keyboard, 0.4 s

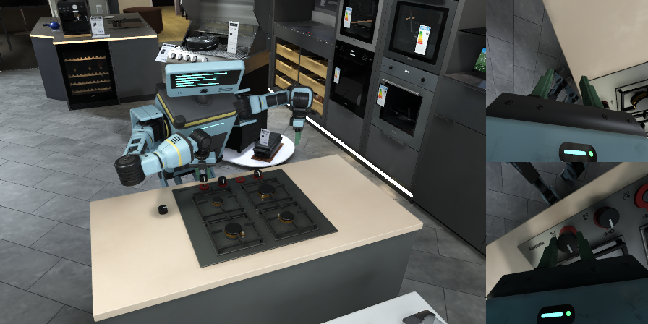R -178 876 1427, -2 98 20, 100 0 9, 35. L 270 815 1669, 0 100 -1, -24 -1 -97, 51. Base. Camera 1812, 0 49 87, 100 0 0

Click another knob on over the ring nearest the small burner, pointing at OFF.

R> f7 x10
